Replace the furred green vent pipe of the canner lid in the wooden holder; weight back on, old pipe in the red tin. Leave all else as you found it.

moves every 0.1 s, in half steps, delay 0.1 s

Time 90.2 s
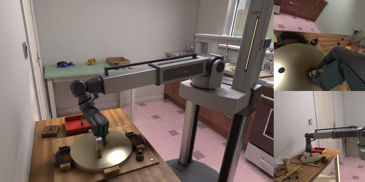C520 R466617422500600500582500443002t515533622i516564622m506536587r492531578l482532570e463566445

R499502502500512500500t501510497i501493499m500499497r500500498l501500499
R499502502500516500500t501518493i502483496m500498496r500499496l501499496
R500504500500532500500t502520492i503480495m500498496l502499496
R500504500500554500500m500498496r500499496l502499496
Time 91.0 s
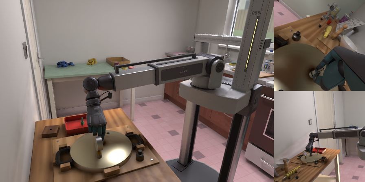C520 R466617422501600501540500408000t515536621i517562622m506533581r492530573l484531564e476565456

R500504500501604503500t504520492m500499496r500499496
R503504499502602501500m500499496r500499496l500500498
R503504499501602503500m500499496r500499496l501501498
R501504498501604503500
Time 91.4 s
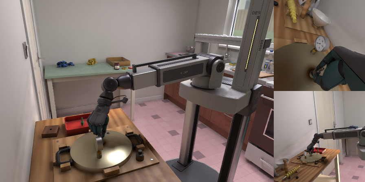C520 R466617422501600500456501410000t515537621i516562622m507532576r492528568l483530559e497565459

R501504498502604501500
R501504498502602501500m500501498r500501498l500500499
R499504497504602502500
R499504497504604502500
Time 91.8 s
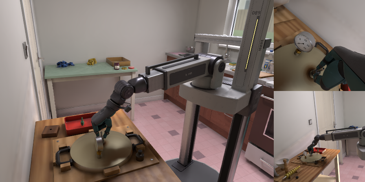C520 R467617422501600499406501467000t515537621i516563622m507531573r492528566l484531557e511565449

R499504497504604502500m500501498r499501498
R499504497504604500500
R499504497503604499500
R498504499503604499500
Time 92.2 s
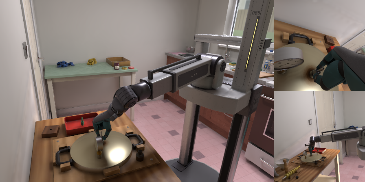C520 R467617422500600499410501543000t515537621i516562622m507532570r492529565l483531556e512565430

R498504499504606497500
R498504499504606497500
R498504499504604497500
R498502499502598496500
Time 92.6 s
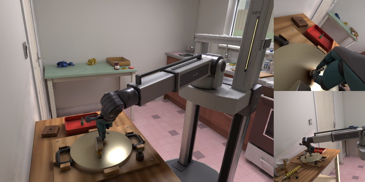C520 R467617421499600499467501594000t515537621i516562622m507533570r492529564l483531556e498565414

R498502499502564496500
R498502499502524496500
hold
R500502500501500498500
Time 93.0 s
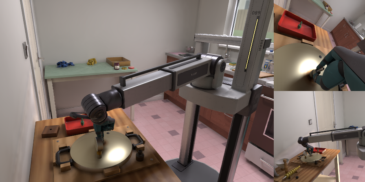C520 R466617421499600500514501599000t515537621i516562622m507533570r492529564l483531556e485566409

Rt504516494i502484496
R500502500500498500500t502506498i501494499r500500499
R502500501500496500500t500499500i500501500r500500501
R502500501500494500500r499500500
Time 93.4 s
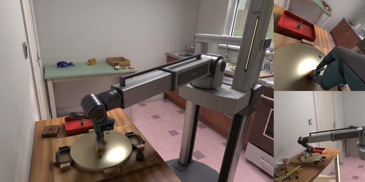C520 R466617421500600500514500599000t515536622i516563622m507533570r492529564l483531556e485566409

R500502500500490500500i500501500r500500499
R500502500500480500500t499500500i500501500r500500499
R500502500500468500500t499498500i500503500
R502502501500446500500t499492500i499508500m500500503r500500503l500500502
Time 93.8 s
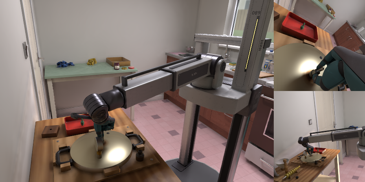C520 R467617421500600500504500600000t515535622i516565623m507533570r492529565l483531556e488565409

R502502501500424500500t500489499i499508500m500501510l500500505
R502502501500410500500t500492500m500501507r499502509l499501510
R499502502500402500500m499503511l500501507
R499502502499400502500i499500500r499501506
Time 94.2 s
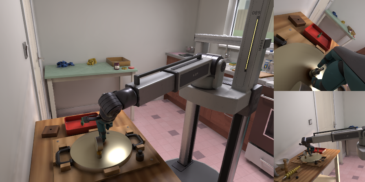C520 R467617421501600500462500592011t515527622i516572623m507533576r492529568l483530559e501565415

R501504503497400501500i500498500m499502507r500501503l500501502
R501504503497398501500r500501503l500501502
R499502502497398501500m500501503l500501506
R499502502497400501500
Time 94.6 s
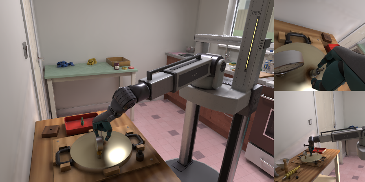C520 R467617422501600500409501542015t515524622i515572623m506535584r491531576l482532565e512565432

R499502502497400501500r500500501l500501502
R498500504497400501500l500500502
R496500503497400501500l500500501
R495502502497400501500
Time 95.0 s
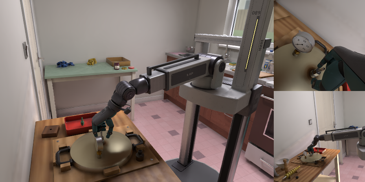C520 R467617422501600501409502459015t515524622i515571623m506536587r491532578l482532569e511565450

R496502500496400500500
R497500501496398498500
R497500501496398498500
R496500498496398498500
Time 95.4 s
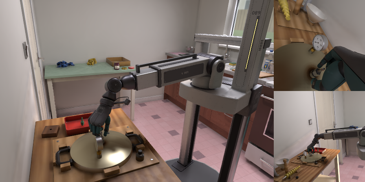C520 R467617422500600501453501412015t515524622i515571623m506536587r491531579l482532570e496565459

R496502498498400499500
R496502498499400497500
R498502499499398497500
R498502499499398497500
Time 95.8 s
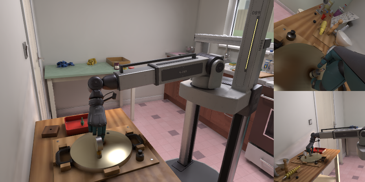C520 R466617422499600500527501404015t515524622i515571623m506536587r491531579l482532570e476565456

R498502499502404496500
R496500498502438496500
R498500499501476498500
hold
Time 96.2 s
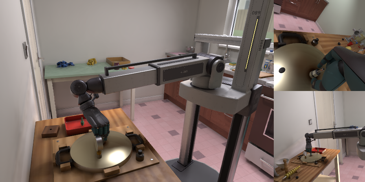C520 R466617422499600500583501444015t515524622i515571623m506536587r491531579l482532570e463565444

hold
R498504499501502498500t500501500i499502500
R498506499501504498500t500505500i499499500
R498506499500504500500t501508500i500495500
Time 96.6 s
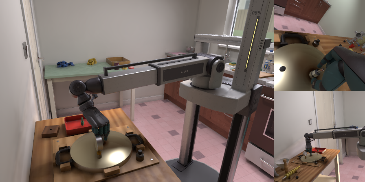C520 R466617422500600500586500448015t515524622i515572623m506536587r491531579l482532570e463565443

R498504499500504500500t501511500i501491500
R500502500500504500500t500504500i501491499
R500502500500506500500t500504500i501492499
R500502500500508500500t500502500i500499500
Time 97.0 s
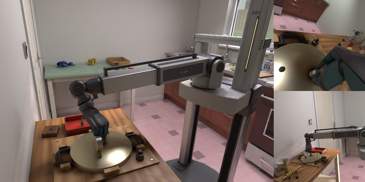C520 R466618422500600500584500446002t515534622i516564622m506536587r491531579l482532570e463566444

R500502500500516500500t500504498r500500499
R499502502500534500500t501511495i501492498m500499496r500499496l501500498
R499502502500556500500t502518492i503483495m500498496l501499496
R502502501500580500500t503518492i503482495m500498496r500499496l502499496
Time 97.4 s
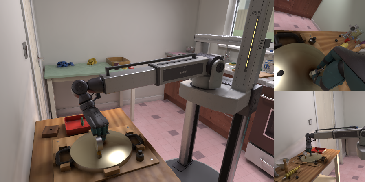C520 R466618422500600500578500437001t515534622i516564622m506536587r491532579l482532570e465566447

R502502501500596500500m500498496r500499496l502499496
R502502501499604502500t503518493m500498496r500499496l501500496
R502502501499606502500m500499496r500499496l501499496
R502502501499606502500m501499496r500499496l501499496
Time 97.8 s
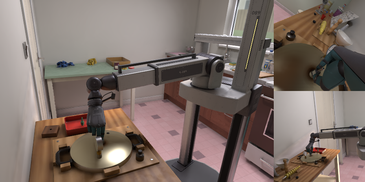C520 R466618422501600501527500404000t515536621i517562622m506534581r491530574l484531565e480566458

R503502499501606503500m501499496r500499496l501500496
R503502499502606501500m500499496r500499496
R503502499501604503500t504517493m500499496r500499496
R501502498501602503500m500499496r500500496l500500498
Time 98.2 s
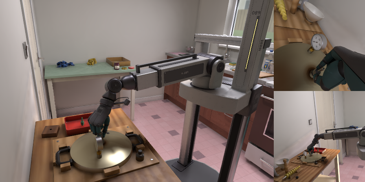C520 R466618422502600500441501419000t514537621i516562622m507532576r492529569l484530559e501565458

R502502496501602503500i502482495r500500496
R502502496502602501500m500500497r500500496
R499504497502604501500
R499502497504606502500
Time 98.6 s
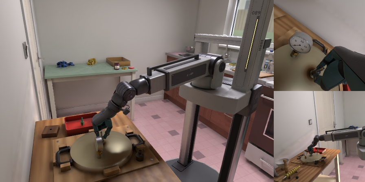C520 R467618422501600499402501483000t515537621i516563622m507531572r492528566l484530557e513565445

R499502497504608502500
R499502497503606499500
R499502497503606499500
R497502496503606499500
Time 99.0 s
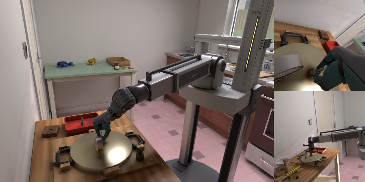C520 R467618422500600499419501558000t515536621i516562622m507532571r492528565l484530556e510565426

R497502496503606499500
R499502497504606497500
R499502497502600496500
R498502499501566498500
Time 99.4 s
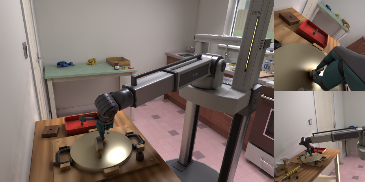C520 R467618421499600499485501599000t515536621i516562622m507532571r492528565l484530556e493566411

R498502499501526498500
hold
R498502499501500498500
Rt503514494i502486496m500501499
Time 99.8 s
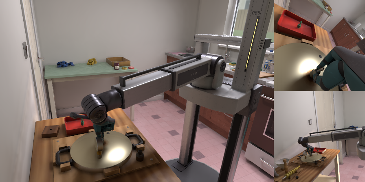C520 R467618421500600500514500599000t515536621i516562622m507532571r492528565l484530556e485566409

R498500499500498500500t501505498i501495499m500500499r500500499
R500500500500496500500t500499500i500501500m500500501r500500499
R500500500500494500500m500499501r499500500
R500500500500490500500t500499500r499500500
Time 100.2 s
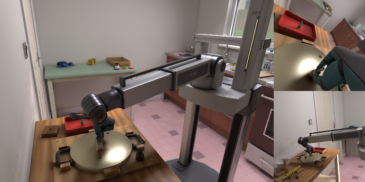C520 R467618421500600500513500599000t515535621i516564622m507532570r492528565l484530556e486566409

R500500500500480500500t500499500i499500500r500500499
R500502500500468500500t500497500i499502500r500500499
R500502500500446500500t500493500i499506500m500501503r500501503l500500502
R500502500500424500500t500492500i500506500m500502510r500500505l499500505
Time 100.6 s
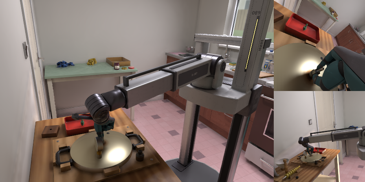C520 R467617421500600500498500600000t515534621i515565623m507531571r492528566l484530556e489566410

R502502501500410500500t500493500i500504500r500502509l499501510
R501502503499402502500m500501506l499501508
R501504503499400502500t500498501m499501503r500502506l500501507
R501504503499400502500m499501503l500501506
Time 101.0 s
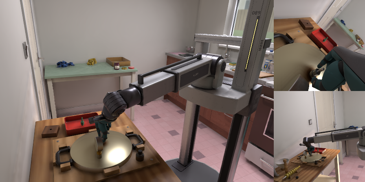C520 R467617421501600500438500579011t515526621i515570623m507533580r492530574l482531565e504565418

R501502503497398501500r500501502
R501502503497398501500m500501503
R499502502497400501500m500501503
R496502503497400501500m500501503l500501501
